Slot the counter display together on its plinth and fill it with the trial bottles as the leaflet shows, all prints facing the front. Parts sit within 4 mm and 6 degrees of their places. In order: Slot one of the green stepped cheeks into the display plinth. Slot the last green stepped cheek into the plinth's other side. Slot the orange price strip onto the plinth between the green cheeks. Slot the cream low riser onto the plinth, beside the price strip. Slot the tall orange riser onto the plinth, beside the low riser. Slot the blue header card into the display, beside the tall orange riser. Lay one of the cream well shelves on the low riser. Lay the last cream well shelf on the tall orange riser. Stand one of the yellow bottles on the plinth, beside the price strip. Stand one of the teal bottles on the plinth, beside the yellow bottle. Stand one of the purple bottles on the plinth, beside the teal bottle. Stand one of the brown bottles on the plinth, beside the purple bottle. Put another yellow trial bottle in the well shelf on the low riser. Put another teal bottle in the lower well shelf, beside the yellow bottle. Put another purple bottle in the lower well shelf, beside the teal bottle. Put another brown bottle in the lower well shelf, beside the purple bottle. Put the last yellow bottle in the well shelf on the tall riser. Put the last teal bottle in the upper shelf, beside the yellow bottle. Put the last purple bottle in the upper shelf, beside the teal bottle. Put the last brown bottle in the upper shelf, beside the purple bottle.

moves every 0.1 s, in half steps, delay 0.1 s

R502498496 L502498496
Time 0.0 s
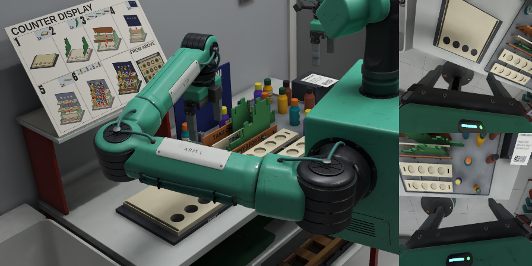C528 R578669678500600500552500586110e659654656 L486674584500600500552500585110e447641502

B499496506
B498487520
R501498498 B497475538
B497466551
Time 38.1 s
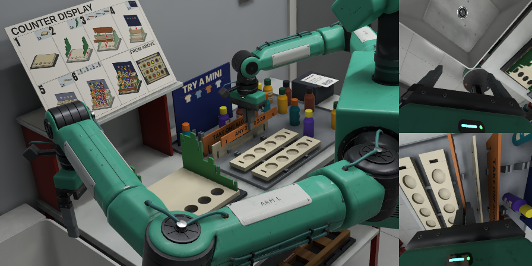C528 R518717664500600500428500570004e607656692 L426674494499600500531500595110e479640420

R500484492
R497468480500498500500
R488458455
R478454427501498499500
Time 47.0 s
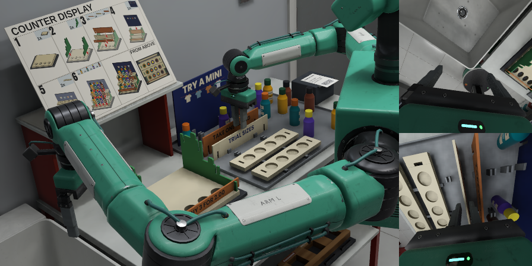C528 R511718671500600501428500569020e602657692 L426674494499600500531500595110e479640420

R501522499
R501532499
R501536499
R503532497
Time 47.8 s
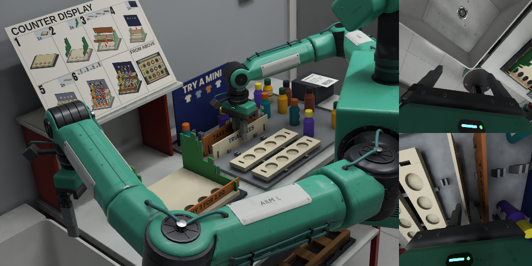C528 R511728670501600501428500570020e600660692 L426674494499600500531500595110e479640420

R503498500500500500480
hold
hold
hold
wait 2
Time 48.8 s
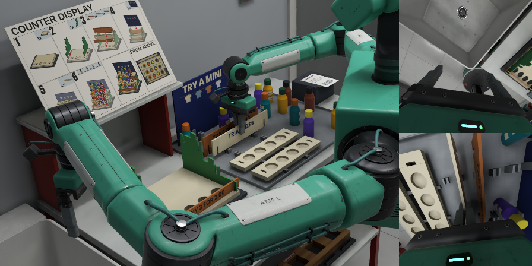C528 R511722671501600501428500570004e601659692 L426674494499600500531500595110e479640420

R501426499e496480502
R501448499e492486500
R501474499e494494500
hold
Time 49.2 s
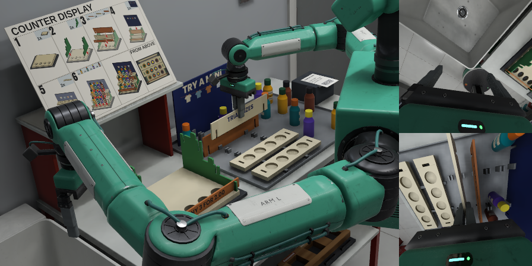C528 R511709670501600501428500570004e601655692 L426674494499600500531500595110e479640420

R501498499
hold
R500494497
R500484492500498500500
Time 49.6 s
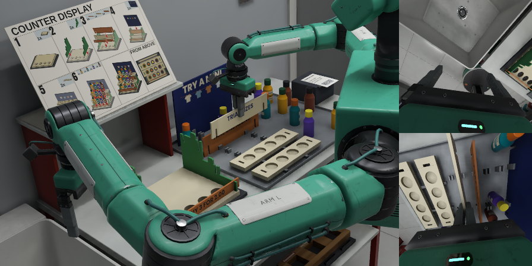C528 R511708670501600501428500570004e601655692 L426674494499600500531500595110e479640420

R501472479500496500500
R497468451500490500500
R494468422500484500500
R486472398500482500500
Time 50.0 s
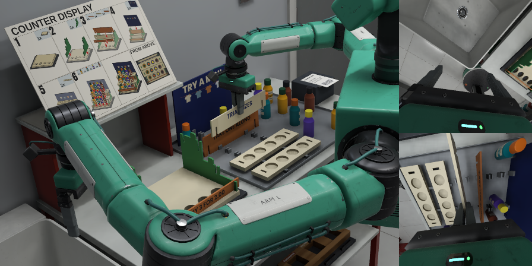C528 R510703663501600501425500566004e599654692 L426674494499600500531500595110e479640420

R477476385499482499500e419496492
R466484382499486499500
R457488385
R448492390499500501500
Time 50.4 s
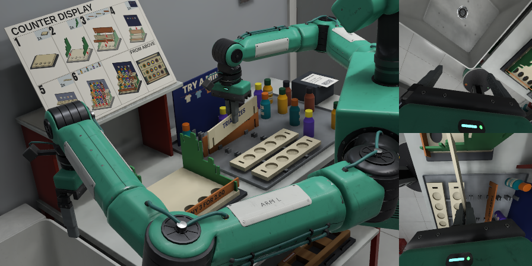C528 R504699639501600501418501557004e583654690 L426674494499600500531500595110e479641420

R441494391499504501500
R437498396499508501500e384500451
R432500397499510501500e387500442
R431502398499510501500e392502436 Le497506503
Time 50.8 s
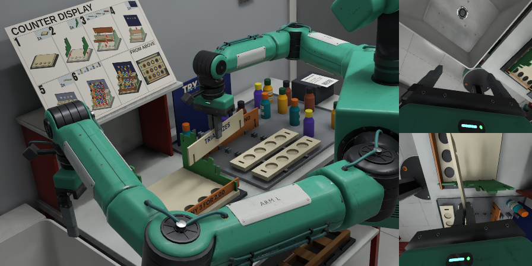C528 R490698616501600501420501560004e558654682 L425674494499600500531500595110e479640420

R434506398499512501500e398504430
R435508405500512503500 Le496504507
R441510417501510501500
R457516437500508500500
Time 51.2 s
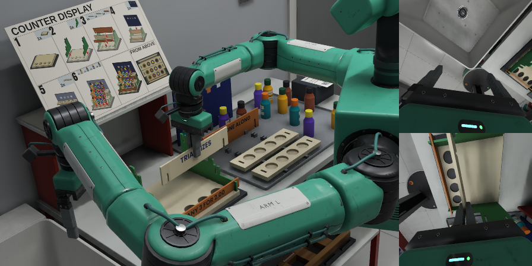C528 R475700594501600501425500567004e536654667 L425674494500600500531500595110e479642420

R475526460499506501500
R487528482
R498528496
R503518503
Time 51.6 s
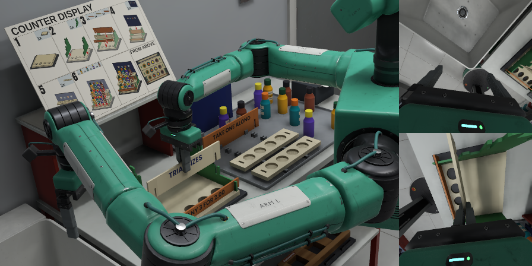C528 R470706586501600500428500569004e527657658 L425674494499600500531500595110e479641420

hold
hold
hold
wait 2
R504498504
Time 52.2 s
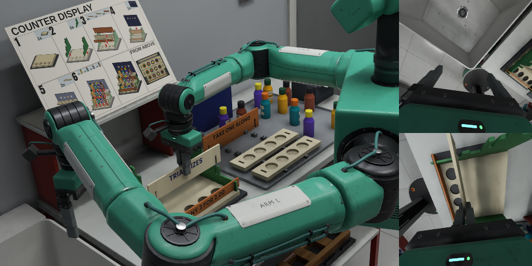C528 R470707586501600500428500569004e528658658 L425674494499600500531500595110e479641420

hold
hold
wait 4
R501504501
R503510500501500501500
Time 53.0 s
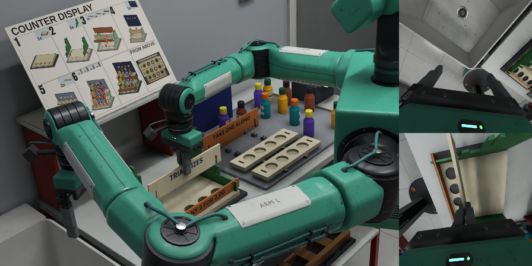C528 R470707587501600500428500569004e528658659 L425674494499600500531500595110e479641420

R503514500
R503516500
R503522503
R503526503
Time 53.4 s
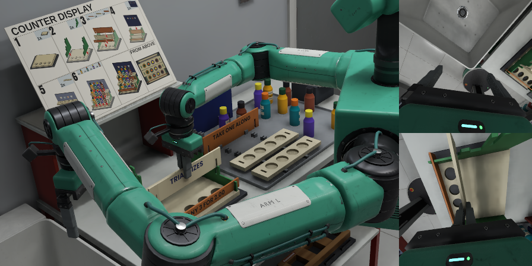C528 R470710586500600501428499569004e528660658 L425674494499600500531500595110e479641420

R501524501
R503520500
R503516500
R503512500
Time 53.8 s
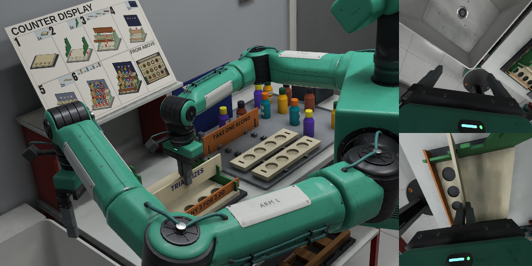C528 R470716587500600501428499569004e528663658 L425674494499600500531500595110e479641420

hold
R503500503
hold
hold
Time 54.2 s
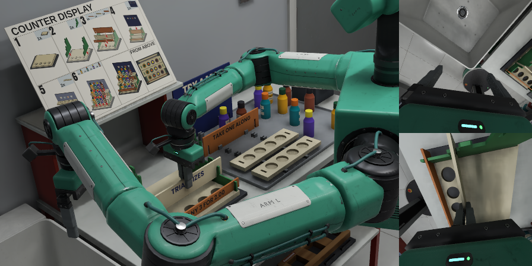C528 R470718587500600501428499569004e528664658 L425674494499600500531500595110e479641420

R503506500
R503512500
R503516500
R503518500
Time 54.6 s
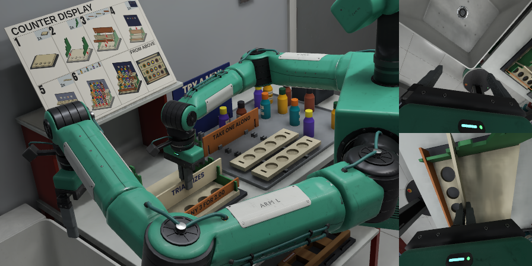C528 R470719587500600501428499569004e529665658 L425674494499600500531500595110e479641420

R503516500
R501510501
hold
hold
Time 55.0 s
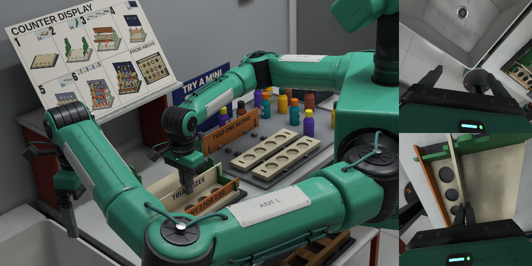C528 R470723587500600501428499569004e529666658 L425674494499600500531500595110e479641420

hold
R503500500500500500516
hold
hold
hold
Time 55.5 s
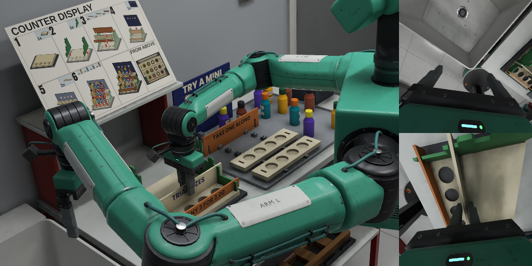C528 R470723586501600501428499569020e528667658 L425674494499600500531500595110e479641420

R503498503
hold
hold
hold
R503480500
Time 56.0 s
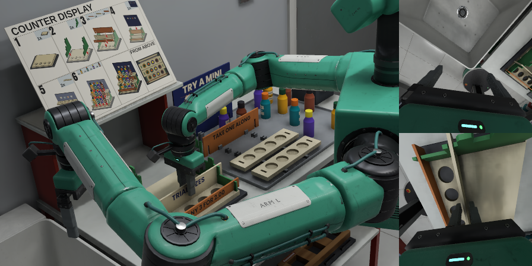C528 R470723587500600501428499569020e529667658 L426674494499600500531500595110e479641420

R503462500
R506452506
R514452514
R533456535e528478532
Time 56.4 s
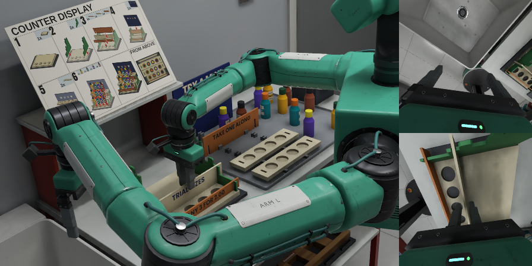C528 R470717587500600501428499569020e529664658 L425674494500600500531500595110e479641420

R554462559e552474555
R569468582
R575474596
R571480606
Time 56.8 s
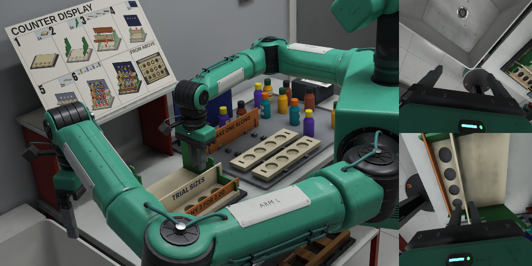C528 R480708598500600501428499569020e539659669 L426674494500600500531500595110e479641420

R564488613
R554494617
R543498621e600490543
R533500622e594486534
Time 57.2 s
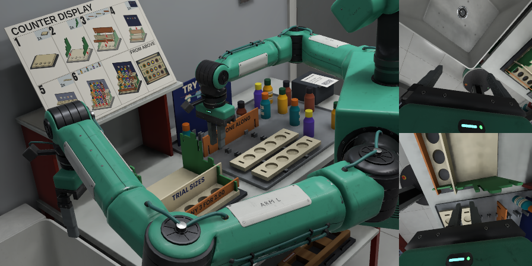C528 R494706623500600501428499569020e563657684 L426674494499600500531500595110e479641420

R527502622500502500500
R524506622
R521508623
R519508620
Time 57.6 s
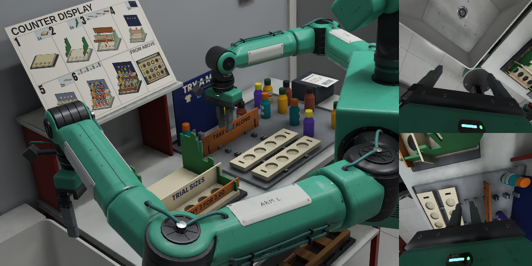C528 R500706649500600500428500570020e583656690 L426674494499600500531500595110e479640420

R517512613
R514516590
R510520565
R507526534
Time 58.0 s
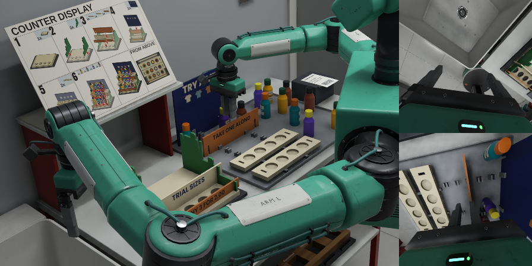C528 R504709673500600500428500570020e595656692 L426674494499600500531500595110e479640420

R503526508e497498500
R501516499e497498500
hold
hold
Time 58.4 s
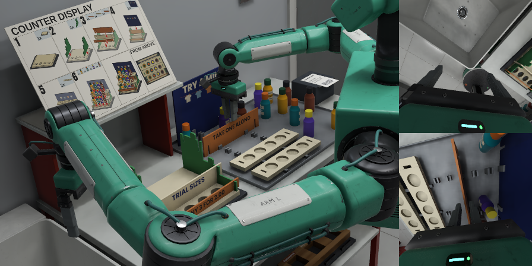C528 R504715678500600501428500570020e596656692 L426674494499600500531500595110e479640420

hold
R501498499
hold
R500498494
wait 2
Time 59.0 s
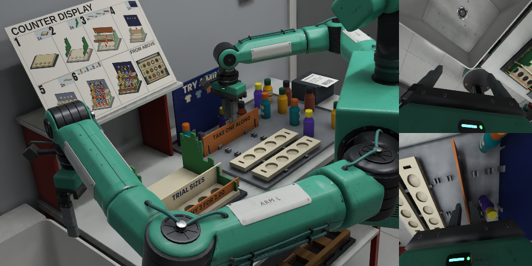C528 R504715678500600501428500570020e596656692 L426674494499600500531500595110e479640420

hold
R501510499
R501524499499500499500
R501534499
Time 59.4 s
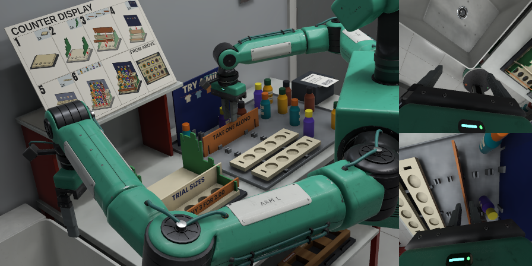C528 R504716677500600501428500570020e596656692 L426674494499600500531500595110e479640420

R501536499
R501532499
R504524498
R503512497
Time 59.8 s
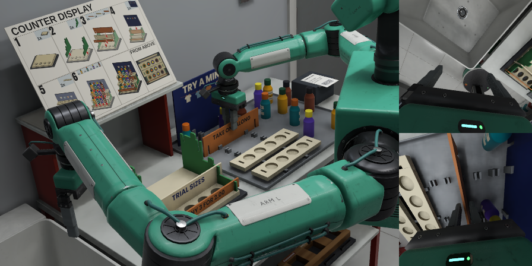C528 R504723677501600500428501570020e595659691 L426674494499600500531500595110e479640420

hold
R501498499
R503498500500500500480
hold
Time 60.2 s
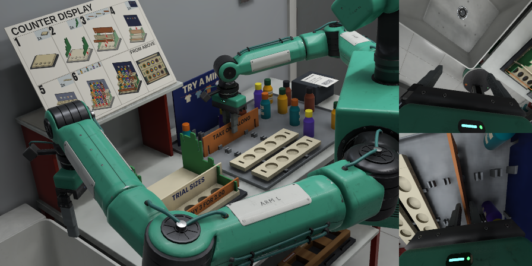C528 R504725677501600500428501570020e595659691 L426674494499600500531500595110e479640420

hold
hold
hold
hold
R501484499
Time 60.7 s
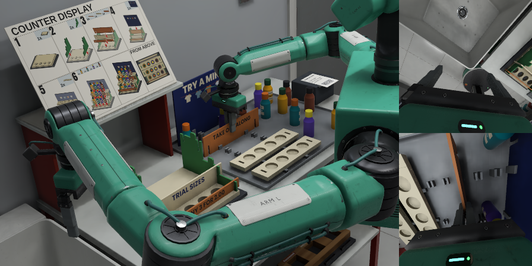C528 R504725677501600500428500570004e595659691 L426674494499600500531500595110e479640420

R501468499
R501446499
R501430499
R501424499
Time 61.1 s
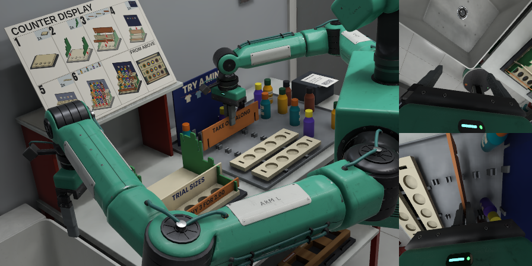C528 R504717677501600500428501570004e595658691 L426674494499600500531500595110e479640420

R500428497
R500446497
R501464499e492486500
R503482500
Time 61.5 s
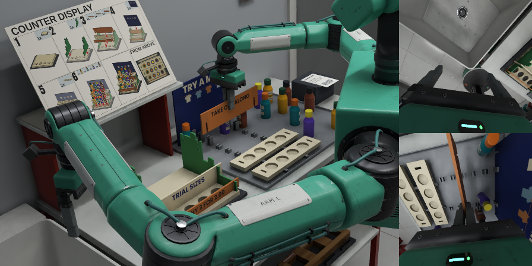C528 R504704677501600500428501570004e595655692 L426674494499600500531500595110e479640420

hold
R501498499
hold
R500496497
R500482494
R495466487
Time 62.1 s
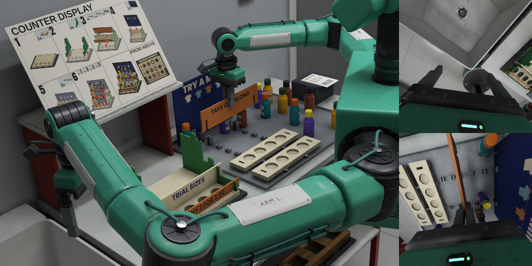C528 R504703677501600500428501570004e595653692 L426674494499600500531500595110e479641420

R484452465
R469444443
R457442420
R448446407
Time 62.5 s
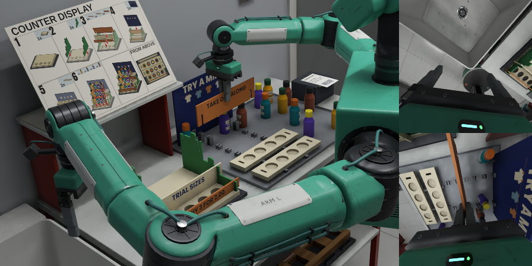C528 R500694670501600500428501570004e589652691 L426674494499600500531500595110e479641420

R444454397e406482477
R442464395e403482471
R441472394e403484466
R441480394
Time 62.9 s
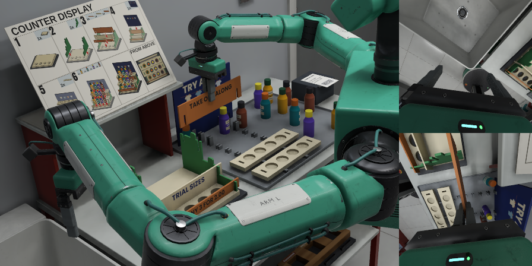C528 R488684649501600500428501570004e570648687 L425674494499600500531500595110e479640420

R441486391
R441492391
R442496393500498503500
R442500393e409494433
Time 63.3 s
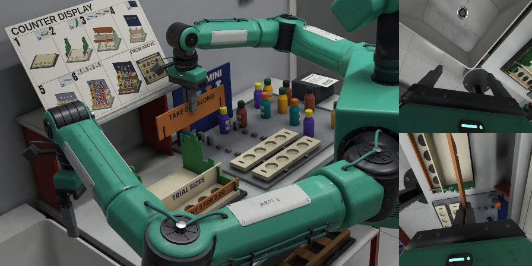C528 R474681626502600500428501570004e549646676 L425674494499600500531500595110e479640420

R445504398e419492431 Le497504503
R454510409e432498435
R466518432e449508449 Le496504507
R476522455
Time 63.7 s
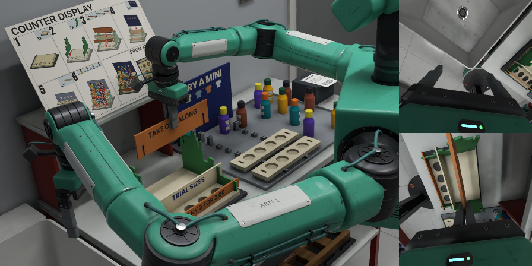C528 R462682604501600501428500569004e531645662 L426674494499600500531500595110e479642420

R491528480
R503532497
R504518501
hold
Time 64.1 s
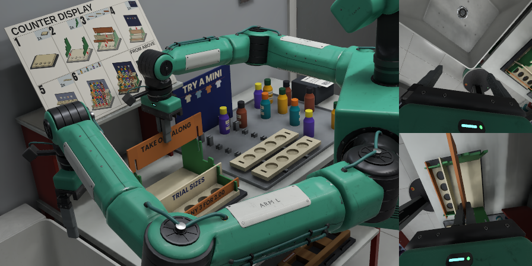C528 R458688597501600500428500569004e527648658 L426674494499600500531500595110e479641420

hold
hold
hold
R503498503
R504498504
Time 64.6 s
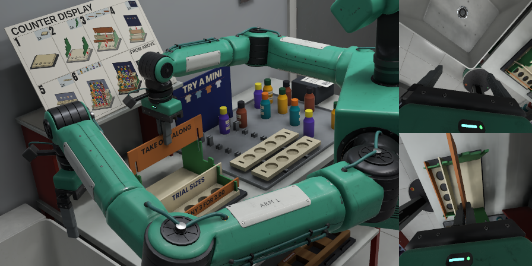C528 R458689597500600500428500569004e527648658 L426674494499600500531500595110e479641420

R504498504
hold
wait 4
R503502500
R501508499
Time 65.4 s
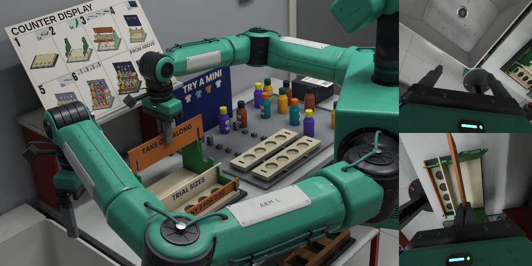C528 R458689598500600500428500569004e527648658 L425674494499600500531500595110e479641420

R503514500501500501500
R503520500
R504526501500500500500
R503530500
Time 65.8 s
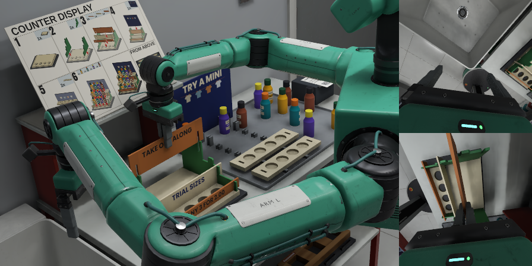C528 R458692598500600501428499569004e527650658 L425674494499600500531500595110e479641420

R503528500
R503526500
R504520501
R504514501
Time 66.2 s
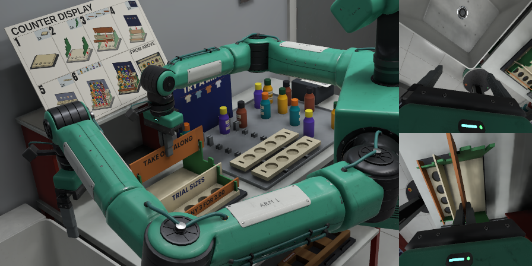C528 R458699598500600501428500569004e528653658 L425674494499600500531500595110e479641420

hold
hold
hold
R501508501
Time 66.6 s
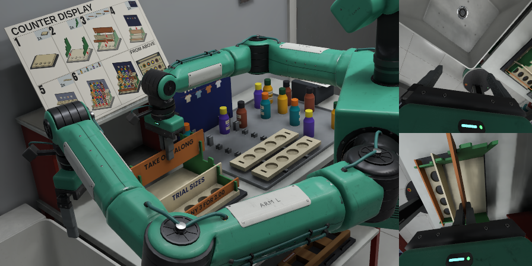C528 R459701598500600501428500569004e528655659 L425674494499600500531500595110e479641420

R501516501
R503524500e497504497
R503524500e500508497
R503520500e500514497 Le497502503
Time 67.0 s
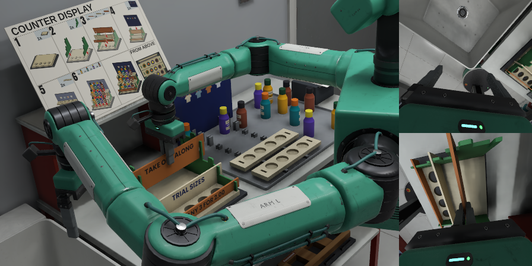C528 R458705598500600501428499569004e528655659 L426674494500600500531500595110e479641420

R503516500
R504510501
hold
hold
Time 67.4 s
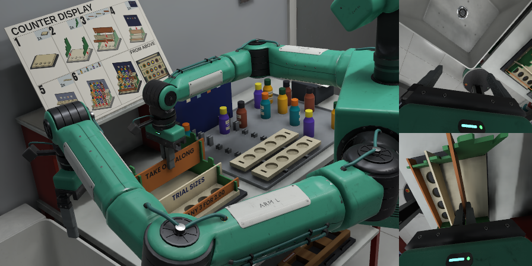C528 R458708598500600501428499569004e528657659 L425674494500600500531500595110e479641420

R503498500500500500516
hold
hold
hold
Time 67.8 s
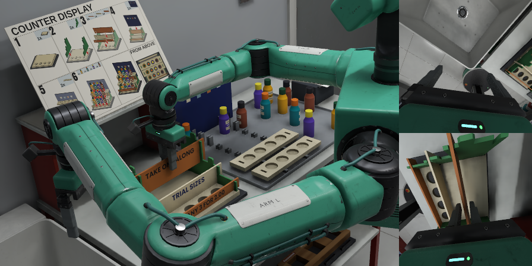C528 R458708597500600501428500569020e528657659 L425674494499600500531500595110e479641420

R503500503
hold
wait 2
R503478500
R503458503
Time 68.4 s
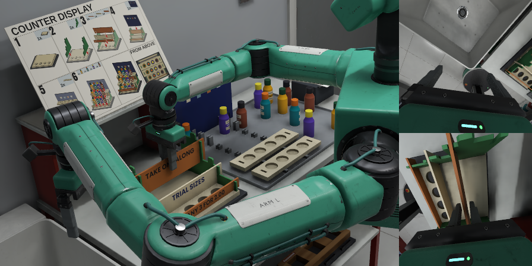C528 R458708598500600501428500569020e528658659 L425674494499600500531500595110e479641420

R504446507
R512446517
R527450545
R542452578e551478551
